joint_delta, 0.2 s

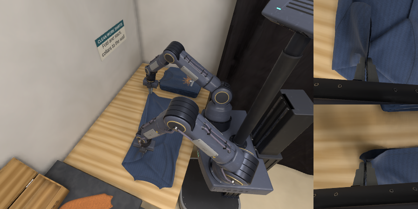R joints 10 52 -39 79 23 40 56, 502 -481 64, 9 -3 -100, -97 24 -9, 3. L joints -29 52 -15 101 -7 24 -73, 481 36 90, 13 -12 -98, -98 13 -15, 3. Torso joints 580. Base. Camera 328 483 980, 9 -67 -74, -100 -9 -5

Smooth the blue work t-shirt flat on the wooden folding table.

R493448509578506437469502 L471457485533489509510497 B500500500
